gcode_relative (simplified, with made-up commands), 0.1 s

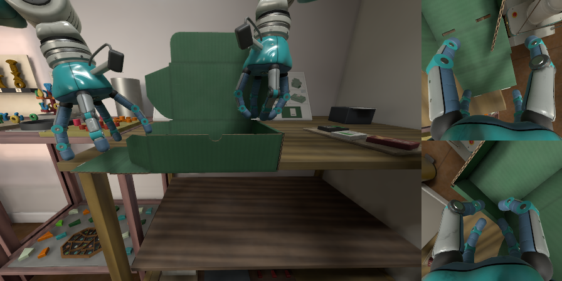R 458 -98 92, -4 6 -100, 100 4 -4, 33, tips 0 -24 123, 23 0 123, 0 22 123, -22 0 123. L 423 186 49, -4 -28 -96, -89 -44 16, 121, tips 0 68 124, 66 0 124, 0 -66 125, -66 0 124. Base. Head 0 17. Camera 171 0 124, 96 0 -30, 0 -100 0

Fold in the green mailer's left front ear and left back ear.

T1 G91 G1 X-0.3 Y3.6 Z-0.2 A-0.3 B-0.6 C3.9 S25.3
T1 M100 (thumb) 0.0 2.3 -1.8
T1 M100 (index) -5.4 0.0 -2.8
T1 M100 (middle) 0.0 -6.0 -2.5
T1 M100 (ring) 6.1 0.0 -2.5
T2 G91 G1 X-1.6 Y0.5 Z-0.8 A0.8 B1.2 C1.4 S111.2
T2 M100 (middle) 0.0 4.4 0.3
